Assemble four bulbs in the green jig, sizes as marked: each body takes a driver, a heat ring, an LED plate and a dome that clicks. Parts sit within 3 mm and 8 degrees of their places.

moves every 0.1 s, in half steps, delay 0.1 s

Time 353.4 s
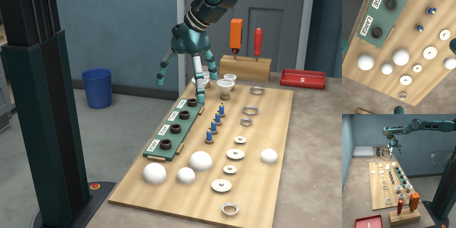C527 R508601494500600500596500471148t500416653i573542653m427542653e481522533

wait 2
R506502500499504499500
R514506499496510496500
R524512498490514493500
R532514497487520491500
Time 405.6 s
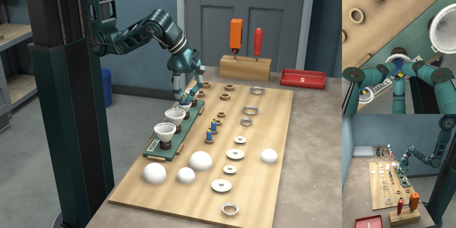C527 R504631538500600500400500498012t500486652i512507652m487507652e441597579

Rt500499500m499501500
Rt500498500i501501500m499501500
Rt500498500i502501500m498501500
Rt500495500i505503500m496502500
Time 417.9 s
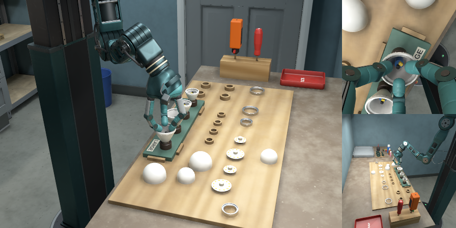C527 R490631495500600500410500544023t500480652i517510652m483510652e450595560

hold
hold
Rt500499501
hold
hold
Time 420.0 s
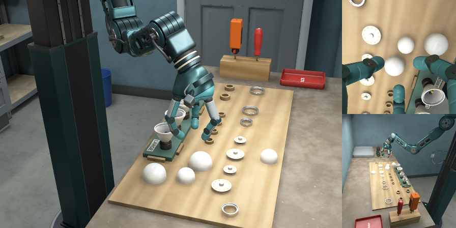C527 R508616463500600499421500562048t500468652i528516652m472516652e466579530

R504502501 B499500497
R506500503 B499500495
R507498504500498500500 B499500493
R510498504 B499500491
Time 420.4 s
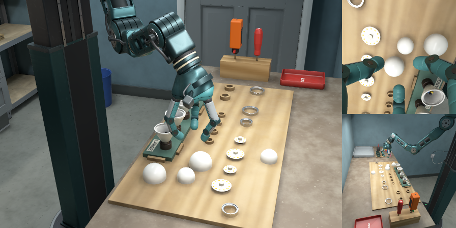C527 R507616462500600499422500562048t500468652i528516652m472516652e465578530

R513500504500498500500 B498500490
R517500505500496500500 B498500489
R522500509 B498500488
R524500509500496500500 B497500486
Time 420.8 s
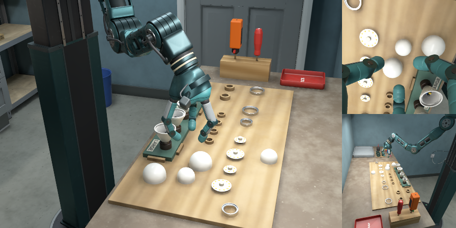C527 R506617461500600500422500563048t500468652i528516652m472516652e465578529

R526500510500494500500 B497500484
R527498512501494499500 B497500483
R532500513501494499500 B497500483
R536500514500494500500 B496500482
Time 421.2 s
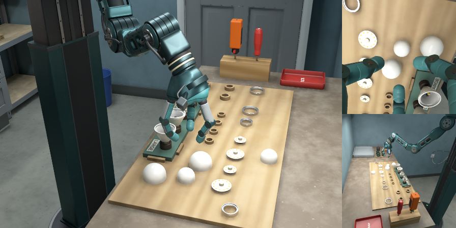C527 R505616460500600500423500564048t500468652i528516652m472516652e463577529

R539500517500494500500 B496500480
R539500517500494500500 B496500479
R539500517500492500500 B496500478
R542500517499492499500 B496500477
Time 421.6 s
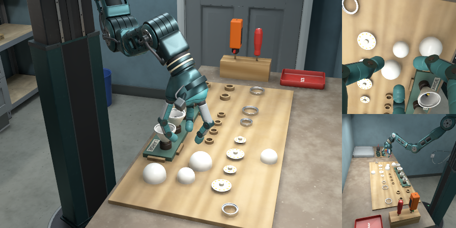C527 R504617460499600500424500565048t500468652i528516652m472516652e462576528

R545500519499492499500 B496500477
R546500521500490500500 B496500477
R549498521500490500500 B495500476
R550498519500490500500 B495500475
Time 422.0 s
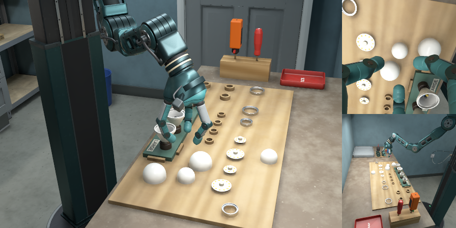C527 R503617459500600500424500565048t500468652i528516652m472516652e461576528

R549500521500490500500 B495500475
R550500522500490500500 B496500476
R552500523501490499500 B496500476
R552500523501490499500 B495500475
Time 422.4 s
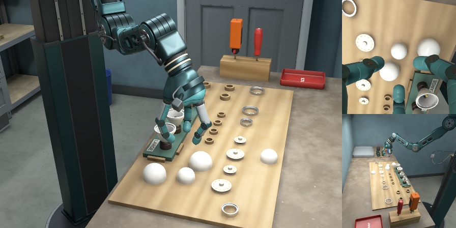C527 R503616459499600500424500565048t500468652i528516652m472516652e460575527

R550500522500492500500 B495500475
R549498521499492499500 B495500476
R550500522500490500500 B496500477
R550500522500490500500 B496500477
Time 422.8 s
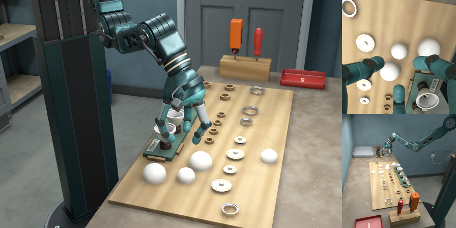C527 R503616459500600500424500565048t500468652i528516652m472516652e458574527

R549500521500490500500 B496500478
R547500519500490500500 B496500478
R546500521500492500500 B496500479
R543500521500492500500 B496500480
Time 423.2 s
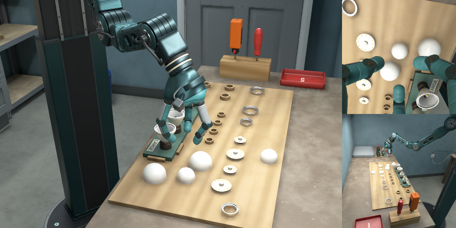C527 R503616459499600500423500564048t500468652i528516652m472516652e458572527

R543500521500492500500 B496500482
R542498520500492497500 B497500483
R540500518500492497500 B497500483
R535500516500494500500 B497500484
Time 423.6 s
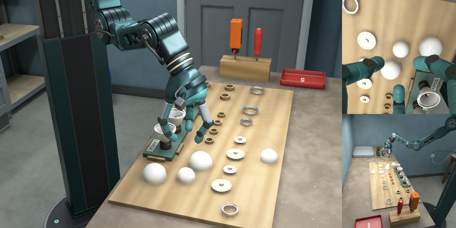C527 R504616460500600500423500564048t500468652i528516652m472516652e458571527

R533500514500494500500 B497500486
R530500514500494500500 B498500488
R529500516500494500500 B498500490
R526500513500494500500 B498500491
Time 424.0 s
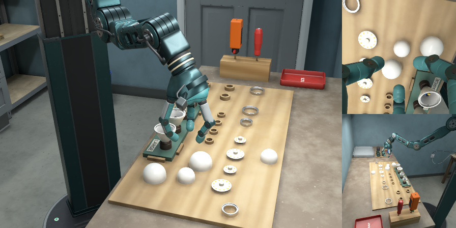C527 R505616461500600500423500564048t500468652i528516652m472516652e458570528

R523500510 B498500492
R519500509500496500500 B499500493
R514500508 B499500495
R513500507500498500500
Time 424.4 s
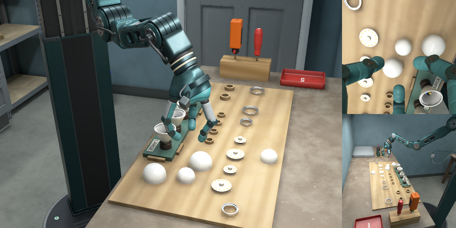C527 R506617462500600500422500563048t500468652i528516652m472516652e458569528

R512500505500498500500
R507500507 B501500500
R502500510 B503500500
R496500513500498500500 B506500500
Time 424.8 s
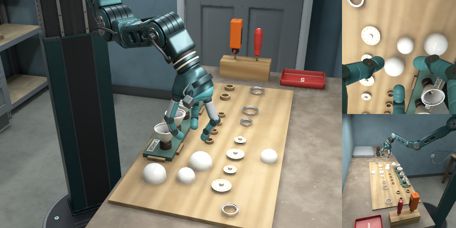C527 R508616463500600500422500562048t500468652i528516652m472516652e459570529

R493500513 B508500500
R492502517 B510500501
R491502522 B512500501
R488502525 B514500500
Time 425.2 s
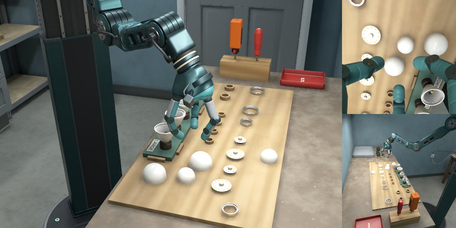C527 R508617463500600499421500562048t500468652i528516652m472516652e459573528

R488500525 B515500500
R487500526 B515500500
R487500526 B515500500
R488500527 B515500500
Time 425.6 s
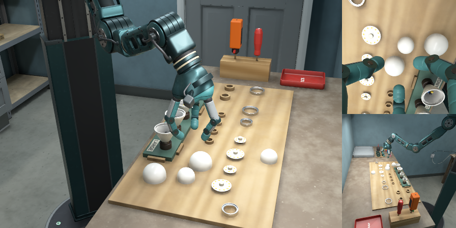C527 R508617463500600499421500562048t500468652i528516652m472516652e459577527

R488500527 B515500500
R488500525 B513500500
R491500522 B512500500
R491500519 B510500500
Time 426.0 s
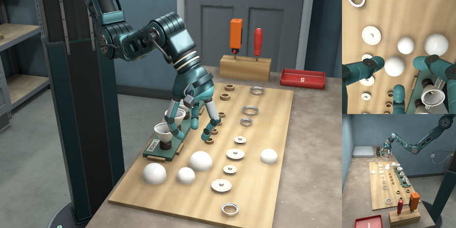C527 R508617463500600499421500562048t500468652i528516652m472516652e459581525

R493500513 B508500500
R496500510 B505500500
B503500500
hold
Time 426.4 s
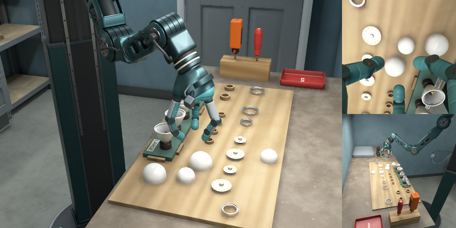C527 R508617462500600500421500562048t500468652i528516652m472516652e459582525

R499498501
hold
hold
hold
R503474494
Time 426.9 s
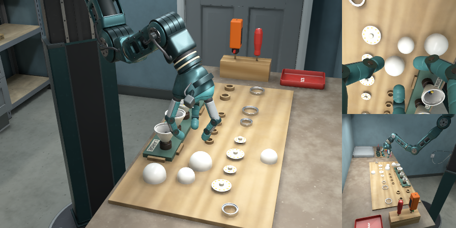C527 R508616463500600500421500562048t500468652i528516652m472516652e459583525

R511446485500502500500
R523430464500504500500
R536432443500506500500
R547442426500506500500
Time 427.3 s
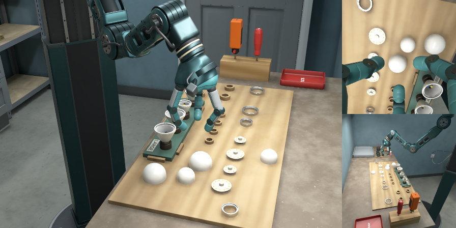C527 R510607459500600500422500563048t500468652i528516652m472516652e463578519

R552454417500506500500
R551468419
R545482425499504499500
R537494439499504499500
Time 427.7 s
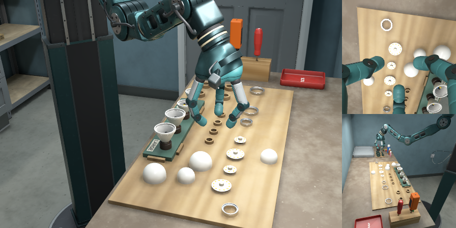C527 R521597442499600500425499566048t500468652i528516652m472516652e472559505

R527500456
R515504475
hold
hold
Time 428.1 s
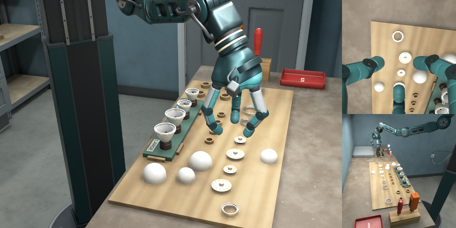C527 R527596432499600501426499567048t500468652i528516652m472516652e477544498

R500500500499502499500
hold
hold
hold
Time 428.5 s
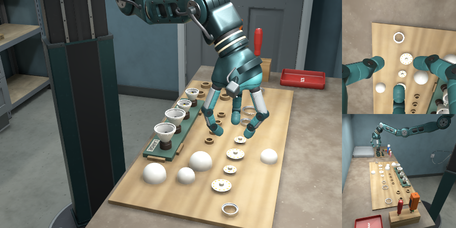C527 R527596432500600500426500568048t500468652i528516652m472516652e477544499

hold
R500502500
R500510500e500510500
R500520500e500522500
R500532500e500534500
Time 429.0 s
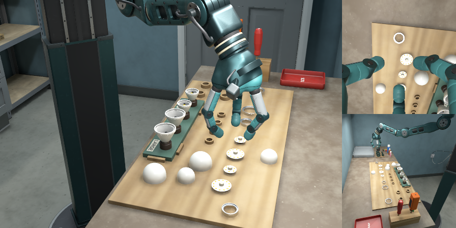C527 R527599432500600500426500568048t500468652i528516652m472516652e477547499

R500542500e500540500
R500552500e500542500
R500550500e500542500
R500544500e500542500
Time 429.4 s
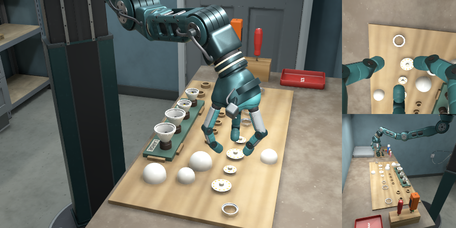C527 R527608432500600500426500568048t500468652i528516652m472516652e477553499

R500540500e500542500
R500540500e500542500
R500540500e500542500
R500542500e500542500
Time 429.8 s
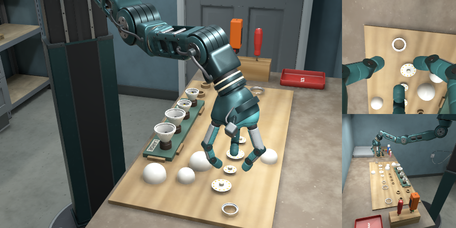C527 R527617432500600500426500568048t500468652i528516652m472516652e477562499

R500542500e500542500
R500542500e500542500
R500540500e500542500
R500542500e500544500
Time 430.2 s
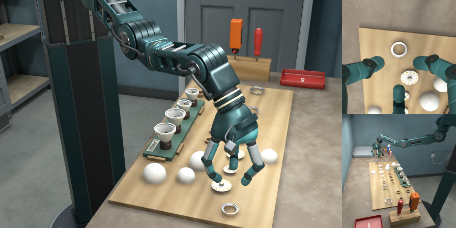C527 R527626432500600500426500568048t500468652i528516652m472516652e477571499

R500542500e500544500
R500544500e500544500
R500544500e500544500
R500542500e500544500
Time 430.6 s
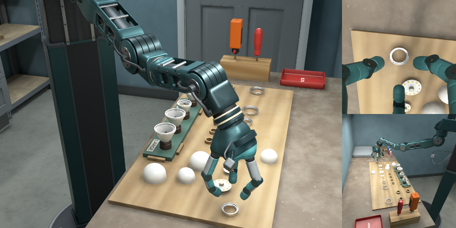C527 R527636432500600500426500568048t500468652i528516652m472516652e477581499

R500532500e500542500
R500520500e500532500
R500508500
hold
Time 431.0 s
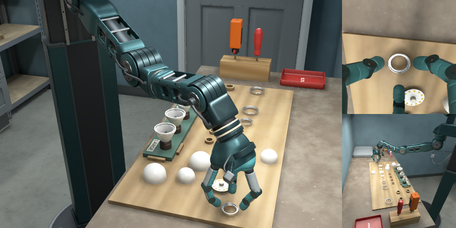C527 R527642432500600500426500568048t500468652i528516652m472516652e477590499

hold
hold
hold
R499518499
R499532499
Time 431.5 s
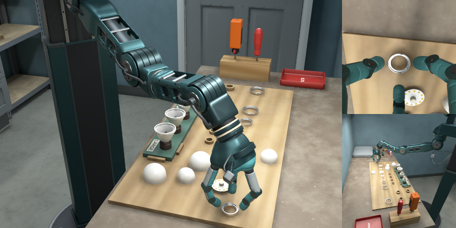C527 R527642432500600500426500568048t500468652i528516652m472516652e477590499

R499532499
R500524500t500502500i498499500m502499500
R500514500t500504500i496498500m504497500
Rt500504500
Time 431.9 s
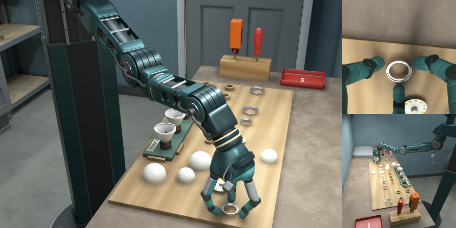C527 R527648432500600500426500568046t500469652i527515652m473516652e477590499

Rt500504500i496498500m504497500
Rt500502500i497498499m503498499
Rt500509497i488493495m513492495
Rt500516493i480488489m522487489
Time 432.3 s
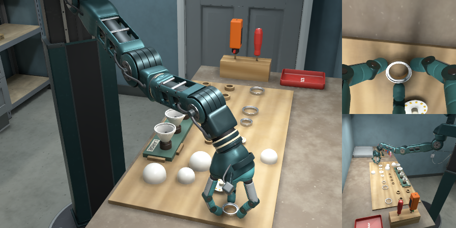C527 R527648432500600500426500568039t500473652i523513652m475514653e477590499

hold
Rt500512496i487492494m515491493
R500498500m516491493
R500488500t500513495i486492494e500486500
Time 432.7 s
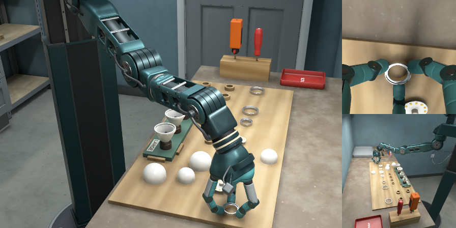C527 R527649432500600500426500568032t500475651i519511650m478513651e477590499

R500472500i486492494e500468500
R500458500t500511495i488493494m514491493e500456500
R500448500t500510496i489493495m513492494e500456500
R500446500i490494495m513492494e500460500
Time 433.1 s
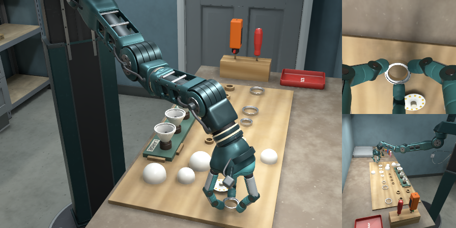C527 R527642432500600500426500568032t500475652i520511651m478513651e477582499

R500454500m512492494e500462500
R500464500e500462500
R500464500m512492495e500462500
R500462500e500462500
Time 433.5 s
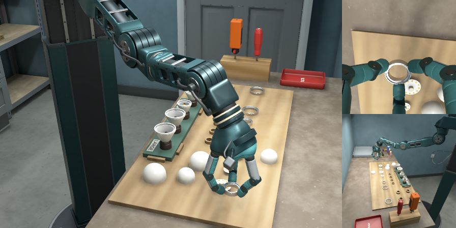C527 R527633432500600500426500568032t500475652i520511651m478513651e477576499

R500462500e500462500
R499464501e500462500
R500458500e500458500
R500460500t500509496i491494496m512492494e500458500
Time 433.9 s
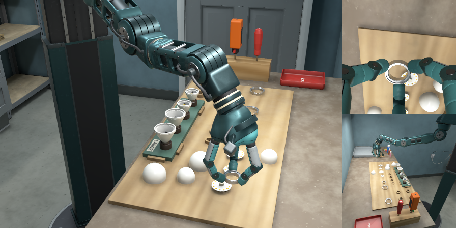C527 R527624432500600500426500568032t500475652i520511651m478513652e477565499

R500472500e500460500
R499488501t500509497m512492495e500476500
Rt500510496i490493495m512492494
Ri489493495m513491494
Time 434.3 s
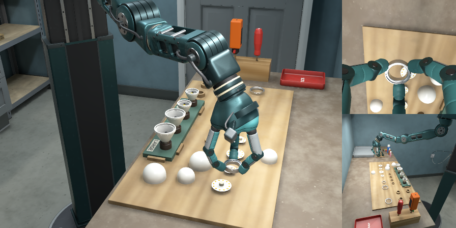C527 R527618432500600500426500568032t500475651i520512651m478513652e477560499

Ri489493495m513491494
Ri489493495m512491494
Ri490493495m512491494
R498490514500496500500i490493495m512491494
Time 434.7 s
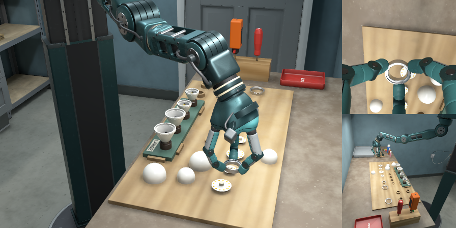C527 R527619432500600500426500568032t500475651i520511651m478513651e477560499

R494482536500492500500i490493495m512491494
R488484563500488500500i489493495m512491494
R482488584500486500500i490493495m512491494
R478494597501482501500i490493495m512491494
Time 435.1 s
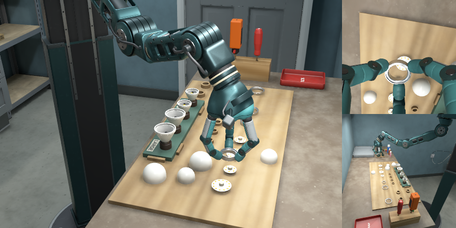C527 R524615444500600499421501562032t500475651i520511651m478513651e473576507

R479496603501480501500i490493495m512491494
R480500604501480501500i490493495m512491494
R479504606503480503500i490493495m512491494
R479504606503478503500i490493495m512491494
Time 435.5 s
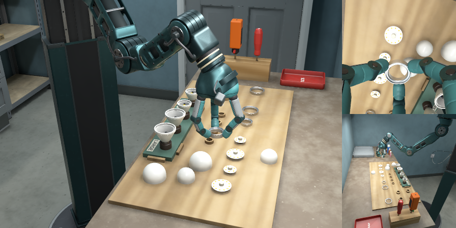C527 R520615463500600498414501551032t500475651i520511651m478513651e469588517

R480504604501476501500i490492495m512491494
R479508606503474500500i490492495m512490494
R479510606504474501500i490492495m512490494
R479510603503474503500t500511496i490492495m512490494
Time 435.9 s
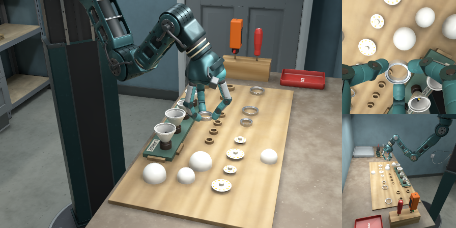C527 R515616486500600499406501535032t500475651i520511651m478513651e464598529

R480512604501472501500i490492495m512490494
R480514604501470501500i490492495m512490494
R479514606501468501500i490492496m512490494
R479518603503466500500t500510496i490492496m512490494
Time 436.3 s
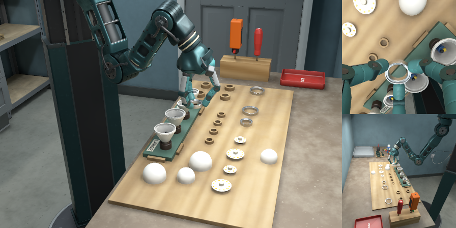C527 R510619511500600498401500511032t500475652i520511651m478513651e456607545

R480522601504466501500i490492496m512490494
R481524597503466503500i490492495m511490494
R482526587501466501500i491493496m511491495
R487530567503472500500t500509497i492493496m510491495
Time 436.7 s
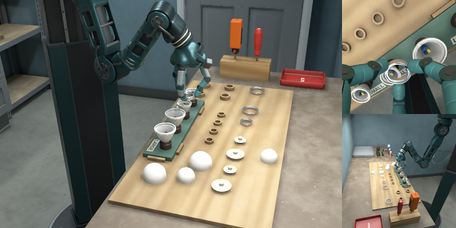C527 R506624532500600499401499485032t500475652i520511651m478513651e447611555

R490534546503480500500i492493496m510491495
R494526524500488500500i492493496m509491495
Ri493493496m509491496
Rt500508497i493493496m508492496
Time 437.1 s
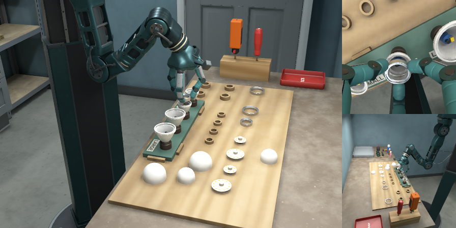C527 R504629538500600499403499475033t500474652i520511651m478513651e442612559

R501500499503500500500i493494497m508492496
Ri494494497m508492496
Ri494494497m508492496
Ri494494497m508492496
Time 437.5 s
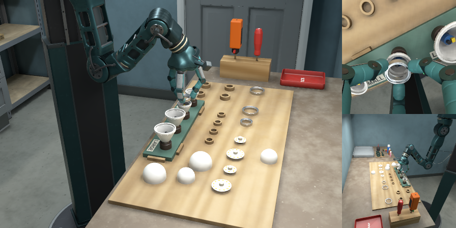C527 R504629538500600500403500475033t500474652i520512652m478513652e442612559

R500504500i494494497m508492496
R499512499i494494497m507492496
R497516500i494494497m507492496
R500512500i494494497m507492496
R500508500t500504499i497497499m503496499
